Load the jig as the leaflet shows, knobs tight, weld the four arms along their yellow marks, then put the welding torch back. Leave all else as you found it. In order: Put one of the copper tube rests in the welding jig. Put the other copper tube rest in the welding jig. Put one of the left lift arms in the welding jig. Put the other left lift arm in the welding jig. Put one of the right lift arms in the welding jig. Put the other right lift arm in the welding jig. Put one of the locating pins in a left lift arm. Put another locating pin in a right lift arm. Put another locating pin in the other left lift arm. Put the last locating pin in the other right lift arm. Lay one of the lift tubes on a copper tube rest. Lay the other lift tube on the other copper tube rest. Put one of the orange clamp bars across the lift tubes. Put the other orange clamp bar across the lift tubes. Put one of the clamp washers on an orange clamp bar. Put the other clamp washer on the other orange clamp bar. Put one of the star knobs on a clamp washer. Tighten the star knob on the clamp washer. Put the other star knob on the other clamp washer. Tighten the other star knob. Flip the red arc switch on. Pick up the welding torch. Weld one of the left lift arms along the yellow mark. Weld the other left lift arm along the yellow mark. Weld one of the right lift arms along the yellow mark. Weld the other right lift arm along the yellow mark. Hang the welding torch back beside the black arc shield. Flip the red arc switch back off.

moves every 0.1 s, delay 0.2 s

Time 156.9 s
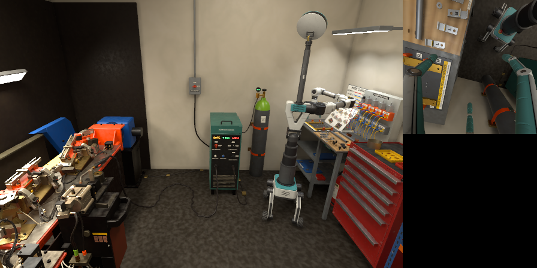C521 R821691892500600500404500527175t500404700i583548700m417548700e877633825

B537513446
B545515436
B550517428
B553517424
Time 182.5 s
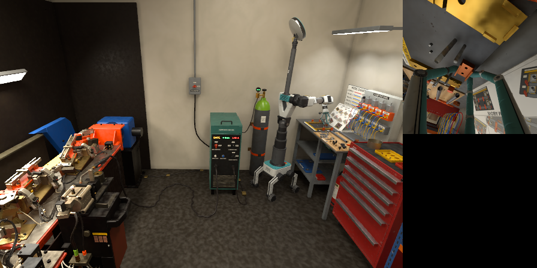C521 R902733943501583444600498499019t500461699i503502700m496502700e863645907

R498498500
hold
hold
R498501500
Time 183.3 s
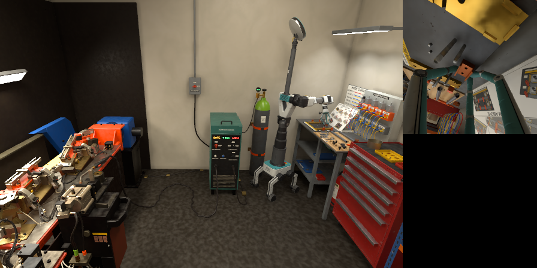C521 R903734943501583444600498499019t500461699i503502699m496502700e863646907

R498500501t500489500i502501499m499501498
Rt500487501i506503500m494503500
Rt500485501
Rt500494500i505502501m496502501
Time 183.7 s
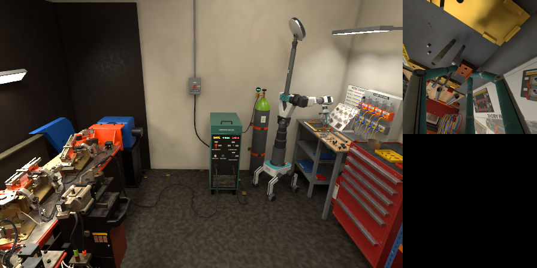C521 R903735943501583444600498499028t500452699i506504699m494504699e862647908

Rt500502499
Rt500505500i501500500m499500500
Rt500504500
Ri499500500
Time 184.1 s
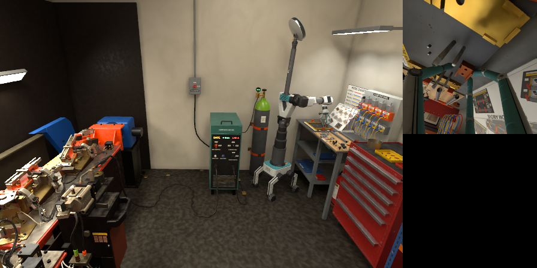C521 R902735943501583444600498499037t500449699i510506700m490506700e862647908

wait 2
R498478495
R497458489500498500500t500500501
R495442477501494500500
R492441465501490500500
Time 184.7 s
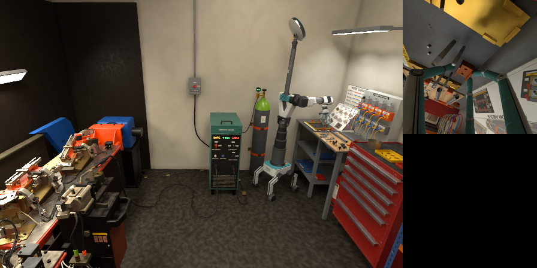C521 R902733943501583444600498499034t500451699i509506700m490506700e864643905

R491450454501487500500
R490461446501485500500m501500500
R489476439500485499500
R488487433500484499500
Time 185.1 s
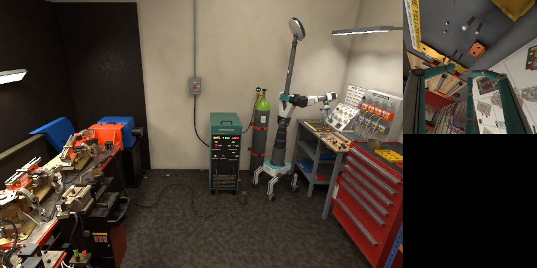C521 R901715932508584446599497510034t500451700i509506700m490506700e869629886

R487494430499484499500
R487497428499484500500
R487498428498485500500e492489426
R487499428498485499500e487490425
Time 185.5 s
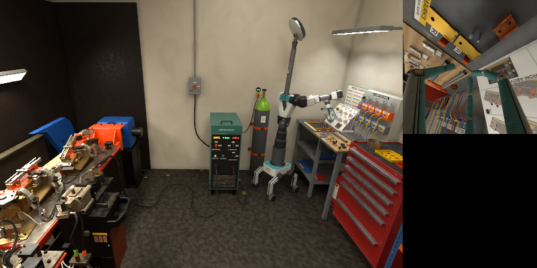C521 R899711911519584449596495528034t500451700i509506700m491506700e871622861

R487499429497485499500
R487499429497485499500
R487499429496485499500
R488500428496485499500
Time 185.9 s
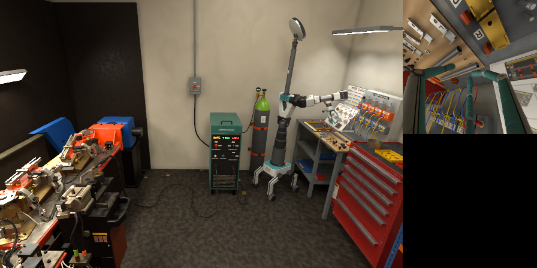C521 R896711888528583451590495544034t500451700i509506700m491506700e866619837

R488499428496485498500
R488499428496485498500
R487499429495485498500
R487501430495485498500
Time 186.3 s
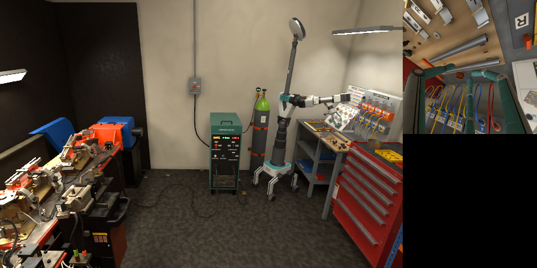C521 R893711864538580454581495559034t500451700i509506700m491506700e854623811

R487505432494485498500
R490510437494485497500e419564432
R504518450493486497500e436549453
R522524466493487496500
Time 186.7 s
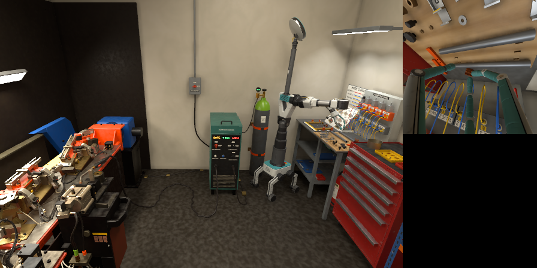C521 R890712842547578458569497572034t500451700i509506700m491505700e831639786

R542527482494491497500
R556526493
R564525498
R563523500
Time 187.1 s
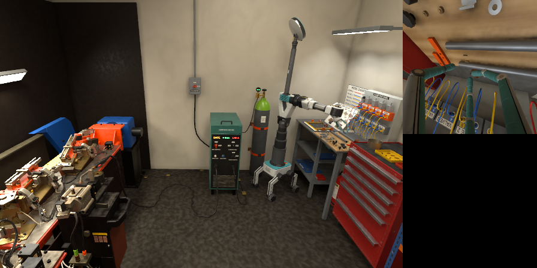C521 R898719831555573460559500581034t500451700i509506700m491505700e825644782

R545516500
R524508500
hold
hold
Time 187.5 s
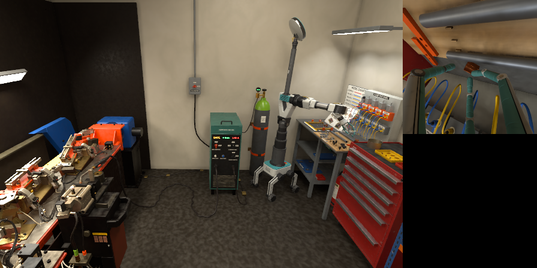C521 R917726830555573459559501581034t500451700i509506700m491506700e835641788

hold
hold
hold
R499498501
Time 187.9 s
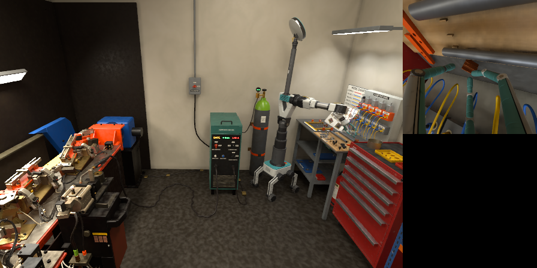C521 R918727831555573460558500581034t500451700i509506700m491506700e835641788

hold
hold
R499499501t500488500
hold
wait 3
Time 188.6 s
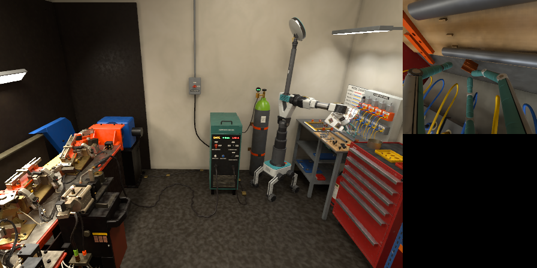C521 R918727831555573460558500581041t500440700i509506700m491506700e835641789

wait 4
R510506500
R521514500
R528521500
R528523501e522496519
R519522500e517497515
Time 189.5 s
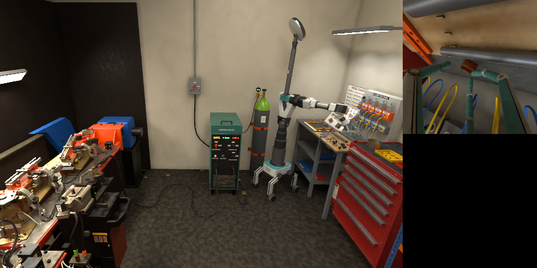C521 R922730831555573460559500581042t500439700i509506700m491506700e839640792

R510519500
R503512500
R499506501
hold
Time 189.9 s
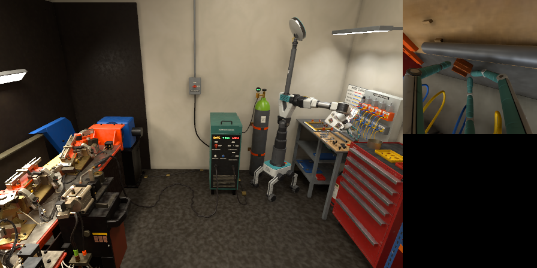C521 R928737830555573459559501581042t500439700i509506700m491506700e844639796

Ri501500500
Ri503500500
Ri505500501
Ri507500501
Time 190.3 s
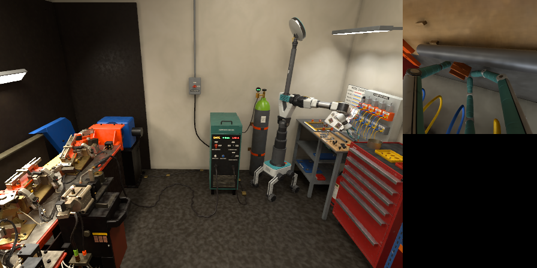C521 R929738831555573460559500581041t500439700i508505699m491506700e844639796

Rt500501500i500499501m502499500
Rt500504500i497498501m505497500
hold
Rt500504500i496497500m505497500
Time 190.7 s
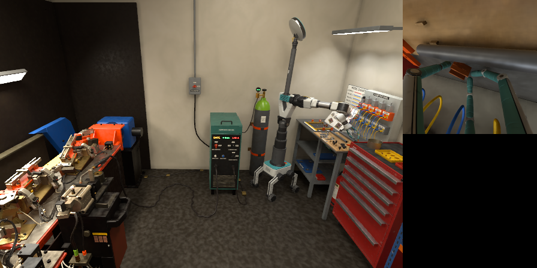C521 R928738831555573460558500581039t500440700i508505699m492505700e844639796

Rt500504500i496498500
Rt500504499
Ri494497497m507497497
Rt500510499i485492492m516492492
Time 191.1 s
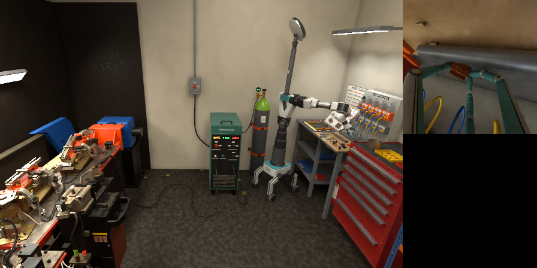C521 R928738830555573460559500581031t500445700i505502701m495502701e844639796

Rt500518498i476487487m525487486
R496491501t500522498i472486485m529485484
R491473501t500523497i470485484m530484484
R479459501t500523497
